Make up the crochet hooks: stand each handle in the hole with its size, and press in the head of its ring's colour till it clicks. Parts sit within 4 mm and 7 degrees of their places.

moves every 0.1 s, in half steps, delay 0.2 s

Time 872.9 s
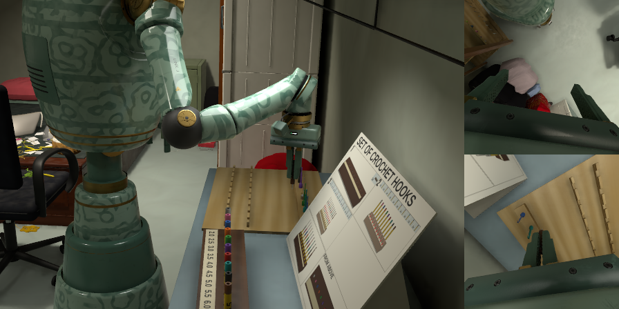C518 R537611541500600501405500530005e472572513 L438640691500600500439500579110e375591655

R453488363498496500500e429488478
R453488363e440490485
R453488365498498500500e450490488
R453490365498498500500e460490489
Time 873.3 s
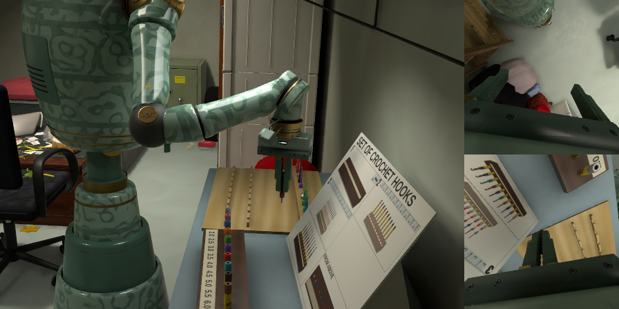C518 R528609513500600501404500528005e457570508 L438640691500600500439500579110e374590655

R453488363e473488491
R453488363498498500500e483488490
R453488363498498500500e494486487
R453490363498498500500e504484483
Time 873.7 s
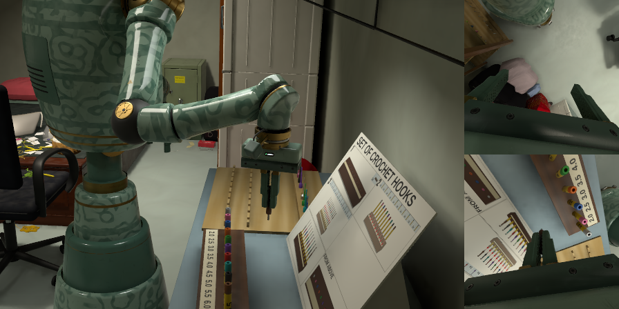C518 R519606485500600501404500527005e451567506 L438640691500600500439500579110e374590655

R453488365498498500500e516478480
R453488365e523472475
R453490367498498500500
R456492374
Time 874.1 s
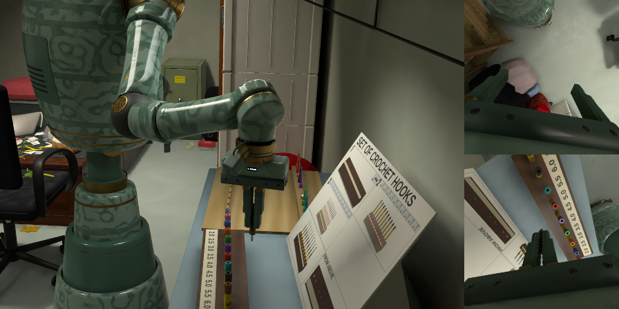C518 R509604457500600502403500525005e454563502 L438640691500600500439500579110e374590655

R465500397
R475508425
R483512456
R491510479
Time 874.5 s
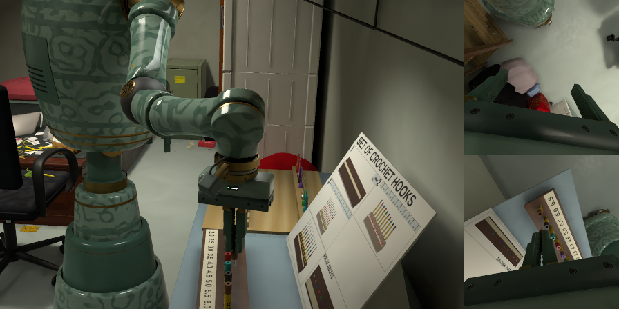C518 R502604436500600502403500525005e461553495 L438640691500600500439500579110e374591655

R495508493
hold
hold
R500498500
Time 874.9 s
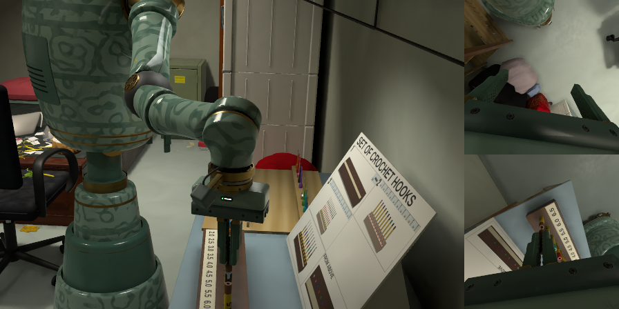C518 R501605433500600501403500525005e461552494 L438640691500600500439500579110e374591655

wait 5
R500506502
R500516502
R500522502
R500524500
R500526500
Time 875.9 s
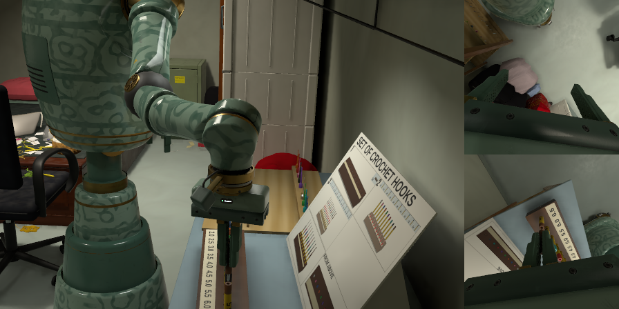C518 R501608434500600501403500525005e462553494 L438640691500600500439500579110e374591655

R500530500
R500532500
R498536500
R498532500
